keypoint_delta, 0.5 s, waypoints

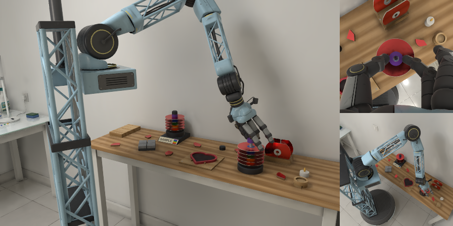R 350 443 1220, 40 91 14, 39 -3 -92, 30, tips 0 -28 176, 30 95 176, 0 24 178, -30 97 176. Camera 1403, -1 25 97, 100 3 0

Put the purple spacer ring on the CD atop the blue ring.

R499520500507500486495500513t500508498i500501500m500488497r500500500
